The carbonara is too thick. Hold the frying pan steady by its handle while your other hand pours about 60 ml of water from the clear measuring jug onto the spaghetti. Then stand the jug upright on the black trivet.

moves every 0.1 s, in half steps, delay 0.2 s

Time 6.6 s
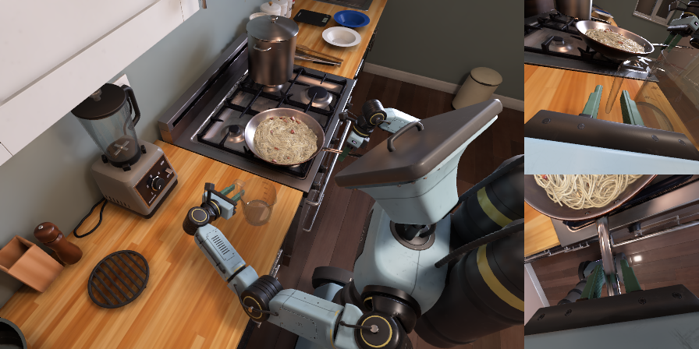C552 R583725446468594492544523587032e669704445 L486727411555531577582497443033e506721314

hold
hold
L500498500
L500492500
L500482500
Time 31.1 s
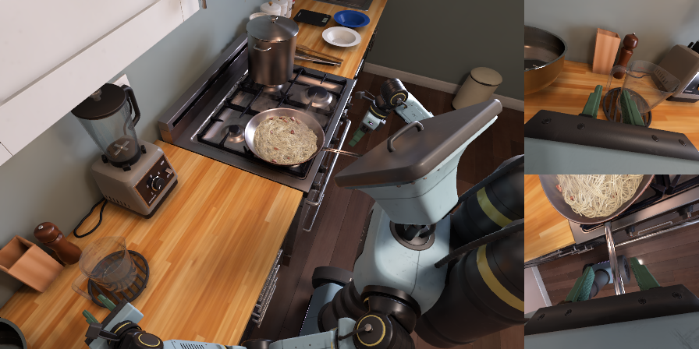C552 R590704448463593495545523586065e666703448 L399705306423531556558496582033e504731277

hold
hold
hold
hold
hold
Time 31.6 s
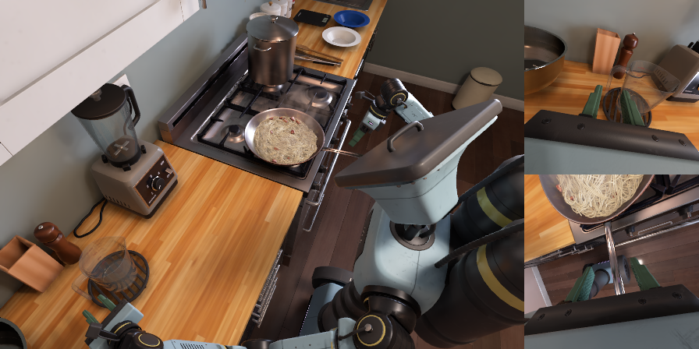C552 R590704448463593495545523586065e666703448 L399705306423531556558496582033e504731277

hold
hold
hold
hold
hold
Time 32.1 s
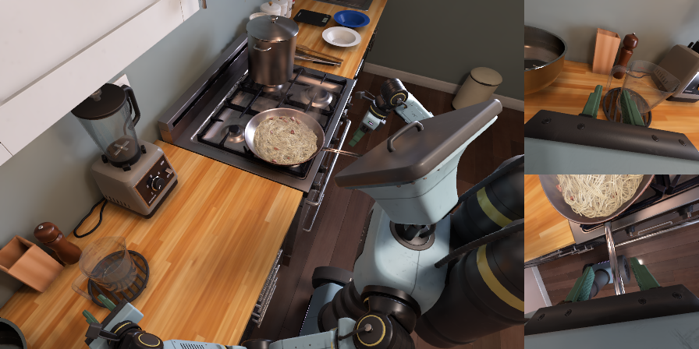C552 R590704448463593495545523586065e666703448 L399705306423531556558496582033e504731277

hold
hold
hold
hold
hold
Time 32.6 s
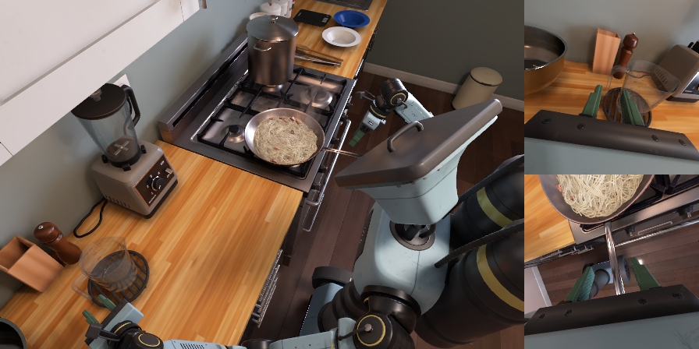C552 R590704448463593495545523586065e666703448 L399705306423531556558496582033e504731277

hold
hold
hold
hold
hold
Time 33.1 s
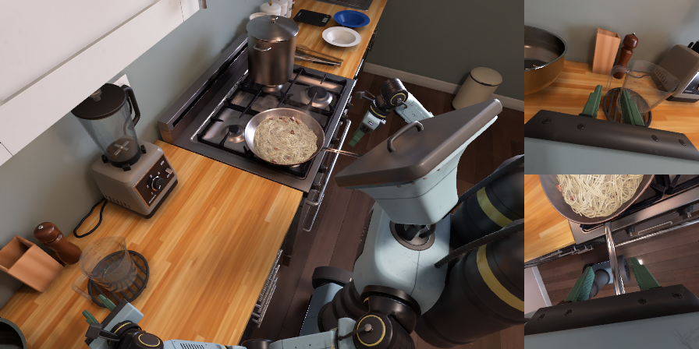C552 R590704448463593495545523586065e666703448 L399705306423531556558496582033e504731277

hold
hold
hold
hold
hold
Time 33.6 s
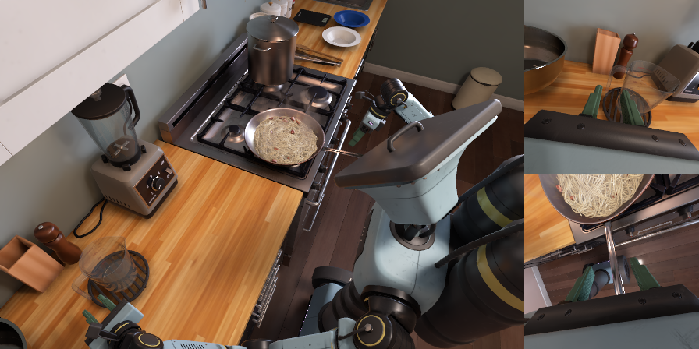C552 R590704448463593495545523586065e666703448 L399705306423531556558496582033e504731277

hold
hold
hold
hold
hold
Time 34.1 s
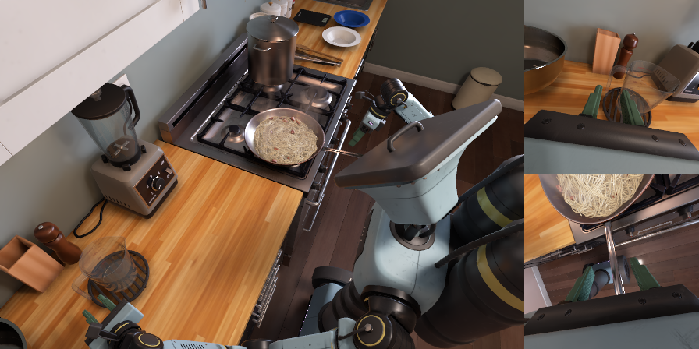C552 R590704448463593495545523586065e666703448 L399705306423531556558496582033e504731277

hold
hold
hold
hold
hold
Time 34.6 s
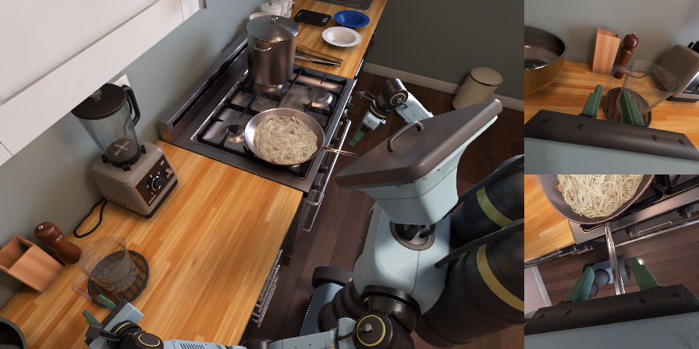C552 R590704448463593495545523586065e666703448 L399705306423531556558496582033e504731277

done
